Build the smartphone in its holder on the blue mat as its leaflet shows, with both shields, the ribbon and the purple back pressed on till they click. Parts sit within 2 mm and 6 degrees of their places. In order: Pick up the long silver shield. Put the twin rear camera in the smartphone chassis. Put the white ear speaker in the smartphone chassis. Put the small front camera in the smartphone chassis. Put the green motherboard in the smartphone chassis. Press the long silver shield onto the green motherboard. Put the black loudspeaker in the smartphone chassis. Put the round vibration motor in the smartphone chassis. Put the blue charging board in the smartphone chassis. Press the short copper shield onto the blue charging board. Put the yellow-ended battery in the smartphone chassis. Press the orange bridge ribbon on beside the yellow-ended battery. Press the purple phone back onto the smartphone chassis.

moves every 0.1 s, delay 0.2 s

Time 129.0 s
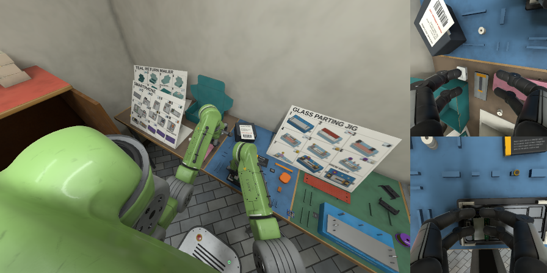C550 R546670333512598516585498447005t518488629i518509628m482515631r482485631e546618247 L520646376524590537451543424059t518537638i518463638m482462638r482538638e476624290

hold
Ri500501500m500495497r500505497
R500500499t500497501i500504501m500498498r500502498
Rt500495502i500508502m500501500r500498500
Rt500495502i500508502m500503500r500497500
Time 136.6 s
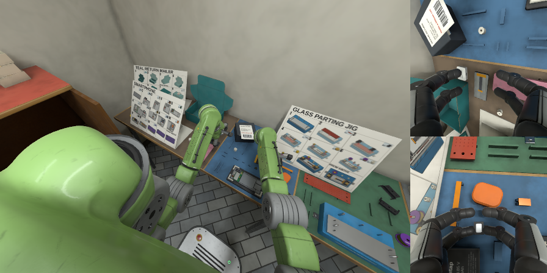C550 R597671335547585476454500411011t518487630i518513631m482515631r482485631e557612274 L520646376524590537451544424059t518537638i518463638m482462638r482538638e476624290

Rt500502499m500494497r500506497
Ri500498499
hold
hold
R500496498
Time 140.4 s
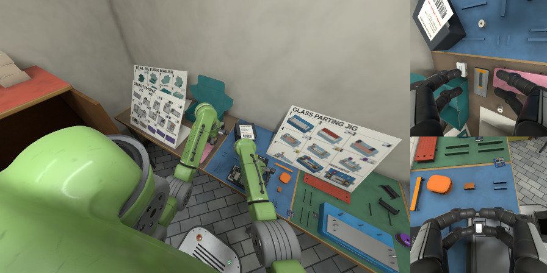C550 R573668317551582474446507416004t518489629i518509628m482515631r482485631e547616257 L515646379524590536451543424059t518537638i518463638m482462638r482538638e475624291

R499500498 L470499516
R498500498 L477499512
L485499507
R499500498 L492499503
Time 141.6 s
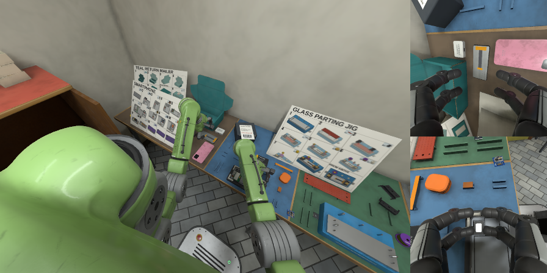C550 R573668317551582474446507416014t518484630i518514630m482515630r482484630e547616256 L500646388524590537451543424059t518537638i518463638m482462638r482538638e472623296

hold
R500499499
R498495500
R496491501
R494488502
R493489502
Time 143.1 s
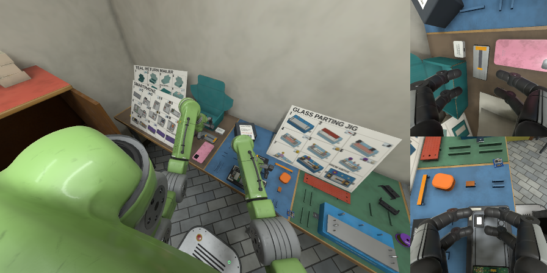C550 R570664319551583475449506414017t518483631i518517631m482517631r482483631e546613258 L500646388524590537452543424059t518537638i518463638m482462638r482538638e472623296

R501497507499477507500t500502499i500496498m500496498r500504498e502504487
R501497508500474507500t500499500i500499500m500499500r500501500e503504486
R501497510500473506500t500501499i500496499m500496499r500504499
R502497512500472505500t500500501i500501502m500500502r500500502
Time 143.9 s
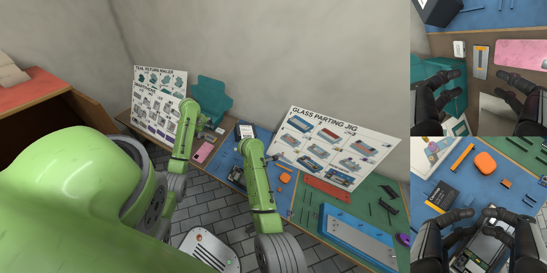C550 R571662329543590505514499401009t518487630i518512630m482512630r482488630e548617250 L500647388524590537451543424059t518537638i518463638m482462638r482538638e472623296

R502501513502472500500
R502501511503472499500i500501500
R502502509503472498500
R502503507503473497500
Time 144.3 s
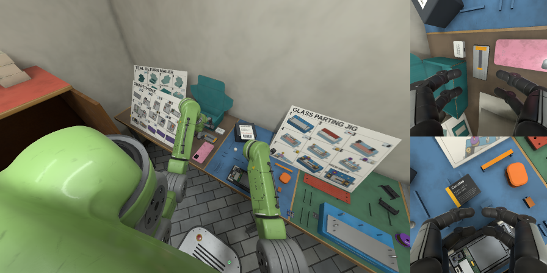C550 R571663336536591522552500414010t518487631i518513630m482513630r482487630e549619247 L500647388524590537451543424059t518537638i518463638m482462638r482538638e472623296

R501502506503476497500
R501501505503481497500
R501501504503488498500
R500501502502493499500
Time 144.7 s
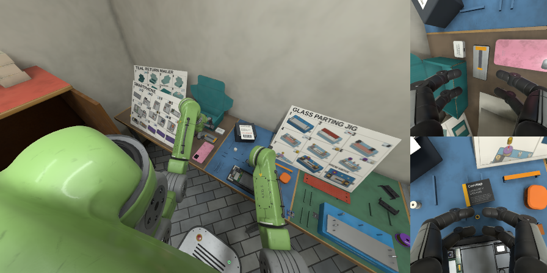C550 R572664340529588537579501438011t518487631i518513630m482513630r482487630e550622241 L500647388524590537451544424059t518537638i518463638m482462638r482538638e472623296

hold
R501499499500499500500
R501499499
hold
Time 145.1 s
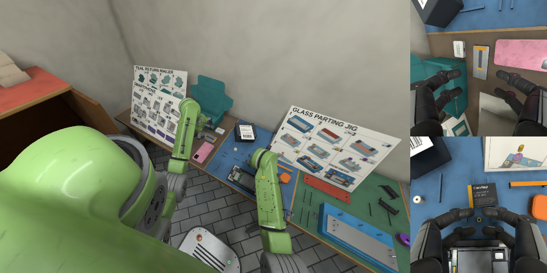C550 R572664341527587542584500446011t518487631i518513630m482513630r482487630e551623239 L500647388524590537451543424059t518537638i518463638m482462638r482538638e472623296

hold
R502505501
R503510503
R504512504
R504510504
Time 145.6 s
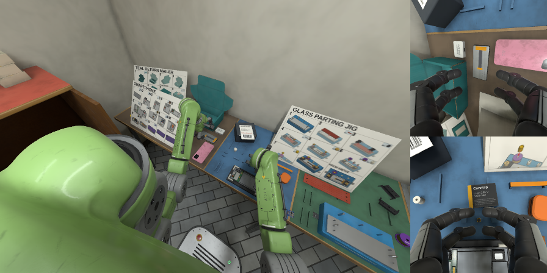C550 R572665342526587541584500446011t518487631i518514630m482513630r482487630e551624240 L500647388524590537452544424059t518537638i518463638m482462638r482538638e472623296

R504508504
R503507502
R501503501
hold
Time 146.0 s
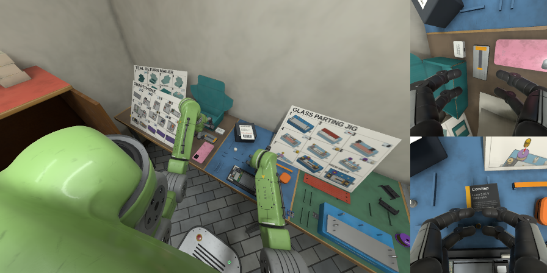C550 R574670344526587541584500446011t518487631i518514630m482513630r482487630e552624242 L500647388524590537451543424059t518537638i518463638m482462638r482538638e472623296

hold
Rt500503500i500497500m500498500r500502500
Rt500505500i500495500m500495500r500505500
Rt500505500
Rt500504500i500495500m500495500r500505500
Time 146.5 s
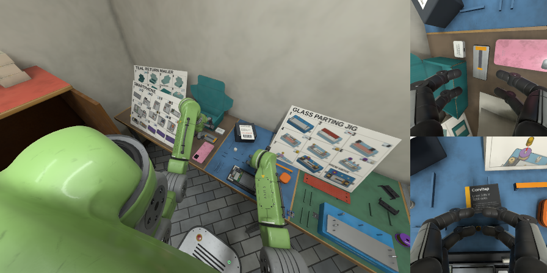C550 R574670344526587541584500446010t518487631i518513630m482513630r482487630e552625242 L500647388524590537451544424059t518537638i518463638m482462638r482538638e472623296

Rt500504500i500495500m500500501r500501500
Rt500504500i500495500m500500499r500500499
Rt500500499i500499499m500497498r500503498
R500497499t500500498i500498498m500496498r500504498
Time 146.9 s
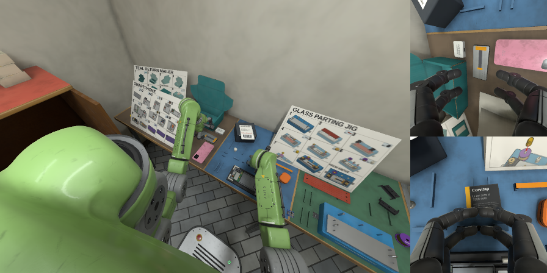C550 R574670344526587541584500446000t518493631i518507631m482510631r482490631e552625242 L500647388524590537452544424059t518537638i518463638m482462638r482538638e472623296

R500494499t500501498i500497498m500495499r500505499
R500491499t500503498i500496497m500495498r500505498
R500489499t500502499i500497499m500497499r500503499
R500488499
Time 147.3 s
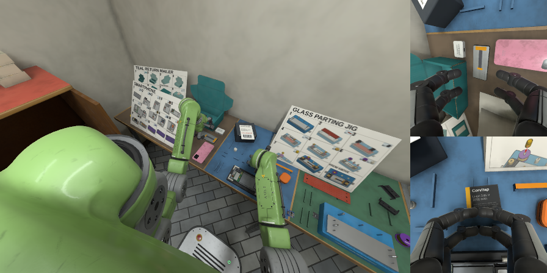C550 R574669344526587541584500446000t518493630i518506630m482507630r482493630e552624242 L500647388524590537451543424059t518537638i518463638m482462638r482538638e472623296

R501489499
hold
R500497499
hold
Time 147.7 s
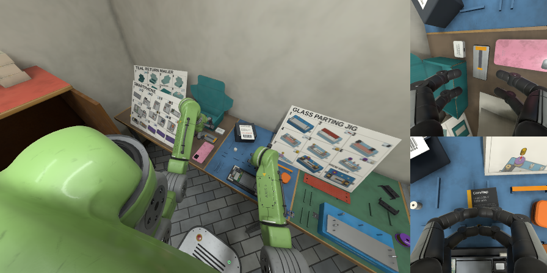C550 R574665344526587541584500446000t518493630i518506630m482506630r482494630e552623242 L500647388524590537451544424059t518537638i518463638m482462638r482538638e472623296

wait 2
R499501496t500501499i500498499m500499499r500501499
R497502494t500498500i500502500m500502500r500498500
R497503493t500495500i500506500m500506500r500494500
R497502494501499499500t500494501i500507501m500507501r500494501
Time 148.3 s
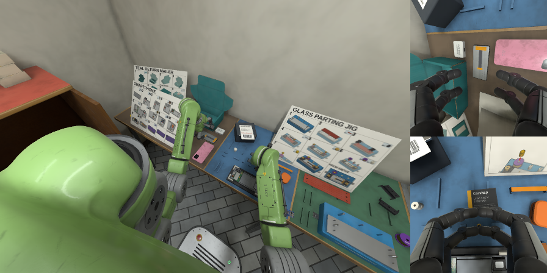C550 R574665344526587541584500446000t518493630i518506630m482506630r482494630e552623242 L500647388524590537451543424059t518537638i518463638m482462638r482538638e472623296

R498501495m500505501r500495501
R499500498500500500500
Rt500499500
Ri500501500
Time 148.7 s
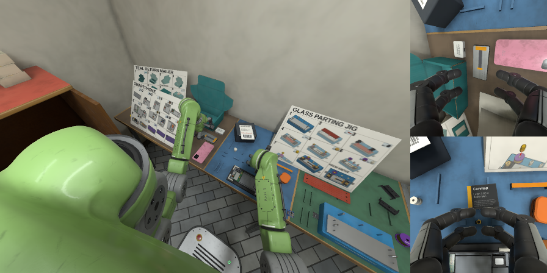C550 R573666342527586542585500447008t518487631i518512631m482512630r482488630e551624239 L500647388524590537451544424059t518537638i518463638m482462638r482538638e472623296

hold
hold
R502504501
R504509504
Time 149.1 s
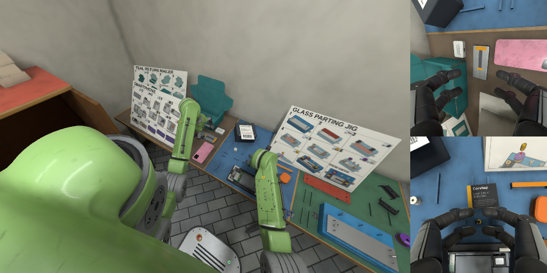C550 R573666342527587542584500446011t518487631i518513631m482513631r482487631e551624240 L500647388524590537451543424059t518537638i518463638m482462638r482538638e472623296

R505511505
R504509504
R502505501
hold
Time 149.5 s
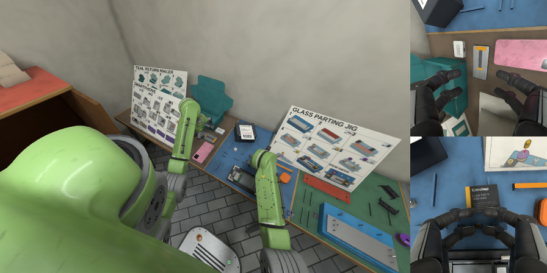C550 R574670344527587542584500446011t518487631i518514631m482513631r482487631e551625241 L500647388524590537451544424059t518537638i518463638m482462638r482538638e472623296

hold
hold
Rt500503500i500497500m500497500r500503500
Rt500505500i500494500m500495500r500505500
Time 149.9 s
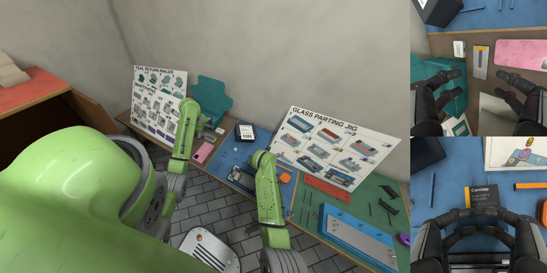C550 R574671344527587542584500446011t518487631i518514631m482513631r482487631e552625242 L500647388524590537451544424059t518537638i518463638m482462638r482538638e472623296

Rt500505500m500495500
R500500499t500504500i500494500m500495500r500505500
Rt500504500i500495500m500500499r500500499
Rt500504500m500500499r500500499
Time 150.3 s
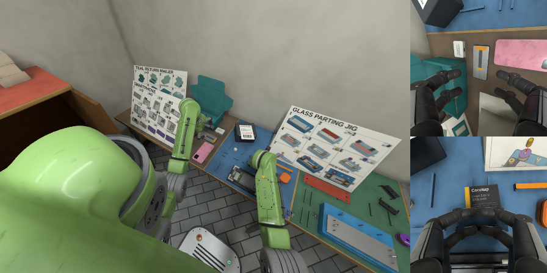C550 R574670344527587542584500446001t518491631i518509631m482510631r482490631e552625242 L500647388524590537451543424059t518537638i518463638m482462638r482538638e472623296

R500500499t500500499i500498498m500496498r500503498
R500497499t500500498i500497497m500495498r500505498
R500493499
R500490499t500501499i500497498
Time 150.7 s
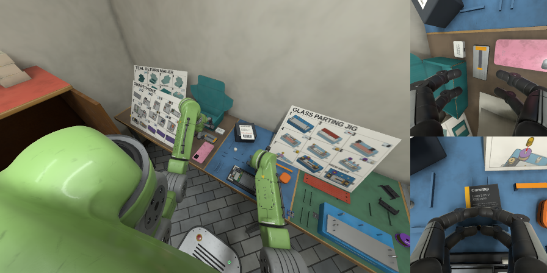C550 R574670344527587542584500446000t518493631i518506631m482510631r482490631e552625242 L500647388524590537451543424059t518537638i518463638m482462638r482538638e472623296

R500489499m500498499
R500489499
R500490499
R500493499
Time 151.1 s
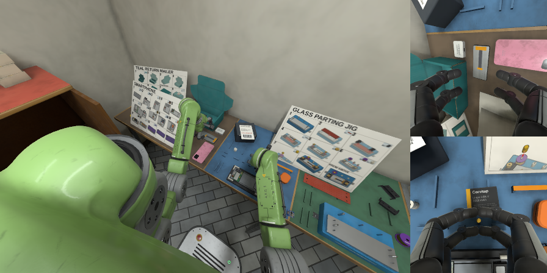C550 R574666344527587542584500446000t518492630i518506630m482507630r482493629e552624242 L500647388524590537452544424059t518537638i518463638m482462638r482538638e472623296

hold
hold
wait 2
R500499498501504502500i500498499
R500499498502509505500t500498500i500502499m500502500r500498500
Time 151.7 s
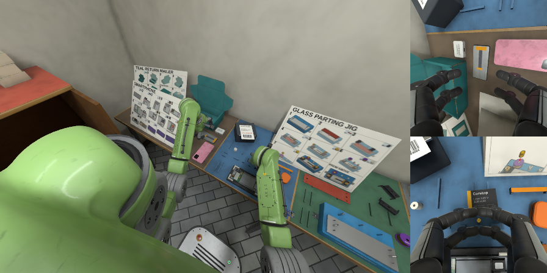C550 R574665344527587542584500446000t518492630i518506630m482507630r482493629e552623242 L500647388524590537451543424059t518537638i518463638m482462638r482538638e472623296

R500499498502514508500t500495500i500507500m500506501r500494501
R500499498503519510500t500494500i500508500m500507501r500493501
R499499498503523512500
R499498498503525513500
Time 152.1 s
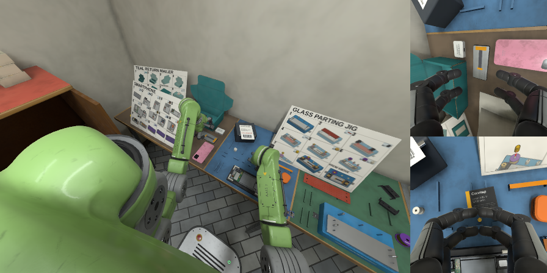C550 R574665344526588540578506437001t518491630i518507630m482508630r482491630e552623243 L500647388524590537451544424059t518537638i518463638m482462638r482538638e472623296

R499498497503526513500
R500499497503526513500
R499499497503527513500e502496506
R499499497503527512500
